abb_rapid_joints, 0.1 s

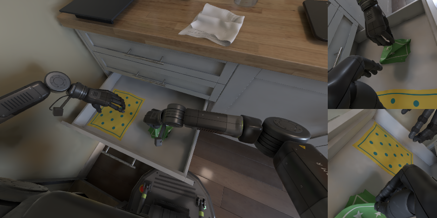R joints 73 9 -91 97 47 -51 15, 391 157 571, 0 1 -100, 21 98 1, 0, tips 13 37 125, 17 49 125, 4 49 126, -12 47 121, -28 49 110. L joints 10 83 -10 109 114 -58 -69, 401 362 652, 0 0 -100, -25 97 0, 96, tips 16 11 123, 21 -104 125, 4 -104 126, -13 -105 122, -28 -103 103. Torso joints 110. Base. Head 14 46. Camera 210 22 1154, 44 17 -88, 23 -97 -7
T_ROB_R: MoveAbsJ [73.3,8.7,-91.5,97.2,47.4,-51.3,14.8], vmax, fine, tool0;
T_ROB_R: g_MoveTo 0.0;
T_ROB_R: Set_thumb [13.2,36.7,125.2];
T_ROB_R: Set_index [17.3,48.6,124.8];
T_ROB_R: Set_middle [4.3,49.1,126.3];
T_ROB_R: Set_ring [-12.3,47.2,121.3];
T_ROB_R: Set_little [-27.9,48.7,109.6];
T_ROB_L: MoveAbsJ [9.7,83.3,-9.9,108.5,113.5,-58.4,-69.4], vmax, fine, tool0;
T_ROB_L: g_MoveTo 96.0;
T_ROB_L: Set_thumb [15.6,10.7,123.5];
T_ROB_L: Set_index [21.2,-104.0,124.8];
T_ROB_L: Set_middle [4.0,-104.1,125.7];
T_ROB_L: Set_ring [-12.5,-104.5,121.8];
T_ROB_L: Set_little [-28.1,-103.3,102.8];
Set_torso [110.2];
Set_base [0.0,0.0,0.0];
Set_head [14.0,46.1];

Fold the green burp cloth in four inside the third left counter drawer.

T_ROB_R: MoveAbsJ [74.4,12.6,-90.8,100.1,49.8,-51.3,13.0], vmax, fine, tool0;
T_ROB_R: Set_thumb [17.7,62.2,115.4];
T_ROB_R: Set_index [19.1,36.4,120.0];
T_ROB_R: Set_middle [4.8,41.6,122.4];
T_ROB_R: Set_ring [-12.3,47.1,121.3];
T_ROB_R: Set_little [-27.7,49.6,109.6];
T_ROB_L: Set_thumb [15.3,10.8,123.9];
T_ROB_L: Set_index [21.1,-104.4,124.5];
T_ROB_L: Set_middle [4.0,-103.5,125.5];
T_ROB_L: Set_ring [-12.5,-104.7,121.8];
T_ROB_L: Set_little [-27.3,-103.3,102.7];
Set_base [0.0,-0.1,0.0];
